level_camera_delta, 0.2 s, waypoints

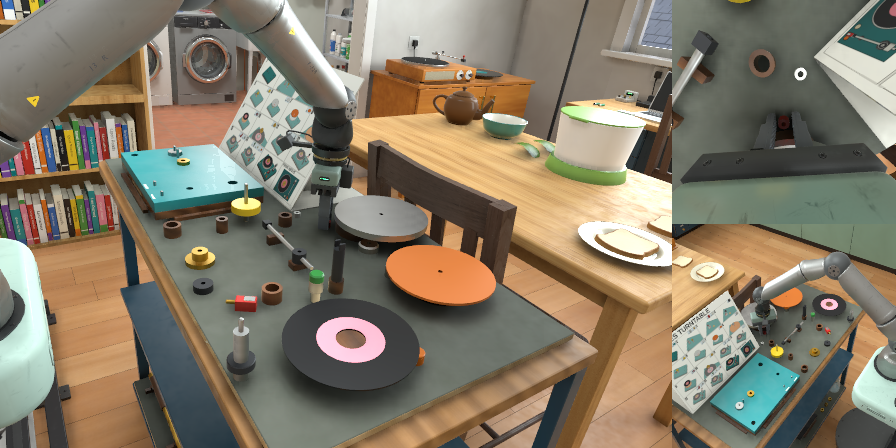R 14 423 870, 0 100 0, 14 0 99, 22. Base. Camera 1249, 4 44 90, 100 -8 0

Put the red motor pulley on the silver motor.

R500500500500500500478 B500500500
